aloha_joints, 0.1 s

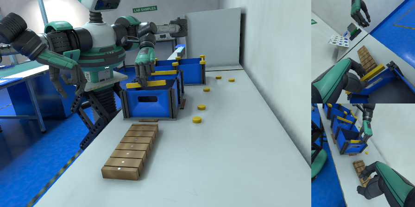R joints 109 87 -89 96 123 -81 -57, 446 -386 1008, -1 -1 -100, 38 92 -1, 21, tips 15 28 125, 24 64 126, 7 65 125, -10 40 66, -21 39 60. L joints 99 28 -87 109 72 -56 26, 460 -91 960, 7 -2 -100, -50 87 -5, 7, tips 15 -36 124, 24 -58 125, 7 -58 126, -10 -43 56, -22 -42 51. Torso joints 216. Base. Camera 1079 -660 1184, -66 66 -35, 73 68 -10
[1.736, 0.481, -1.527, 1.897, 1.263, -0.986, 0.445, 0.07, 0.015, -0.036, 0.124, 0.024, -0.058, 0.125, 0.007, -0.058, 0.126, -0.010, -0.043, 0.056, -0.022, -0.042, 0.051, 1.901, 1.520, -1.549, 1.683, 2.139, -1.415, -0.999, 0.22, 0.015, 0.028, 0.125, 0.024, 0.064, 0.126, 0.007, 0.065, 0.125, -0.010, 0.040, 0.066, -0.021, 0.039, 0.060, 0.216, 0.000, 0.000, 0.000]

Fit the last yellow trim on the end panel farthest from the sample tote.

[1.730, 0.487, -1.526, 1.900, 1.262, -0.976, 0.435, 0.00, 0.017, -0.051, 0.119, 0.022, -0.051, 0.123, 0.006, -0.051, 0.122, -0.011, -0.043, 0.056, -0.021, -0.041, 0.051, 1.901, 1.520, -1.549, 1.683, 2.139, -1.414, -0.998, 0.23, 0.015, 0.028, 0.125, 0.024, 0.064, 0.126, 0.007, 0.064, 0.125, -0.010, 0.040, 0.066, -0.021, 0.039, 0.060, 0.216, 0.000, 0.000, 0.000]
